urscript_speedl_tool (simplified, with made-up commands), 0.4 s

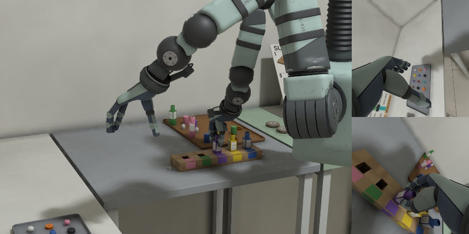R 129 580 1676, 0 100 0, -37 0 93, 15, tips 12 25 104, 20 53 105, 5 53 105, -9 36 47. L -87 391 1209, 0 100 0, 92 0 -38, 81, tips 13 10 103, 18 -89 104, 3 -89 105, -11 -90 102. Base. Camera 1444, 0 29 96, 100 0 0

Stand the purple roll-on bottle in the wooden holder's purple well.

right: speedl(in_tool([0.000, 0.000, 0.013, -0.01, 0.01, 0.02]), a=5)
right: rq_move(252)
right: set_thumb([-0.003, -0.024, 0.007])
right: set_index([0.004, 0.010, 0.003])
right: set_middle([0.001, 0.011, 0.006])
right: set_ring([0.000, 0.000, 0.000])
left: speedl(in_tool([0.000, 0.000, 0.000, 0.00, 0.00, 0.00]), a=5)
left: rq_move(0)
left: set_thumb([0.000, 0.000, 0.000])
left: set_index([0.000, 0.000, 0.000])
left: set_middle([0.000, 0.000, 0.000])
left: set_ring([0.000, 0.000, 0.000])
set_base([0.000, 0.000, 0.000])
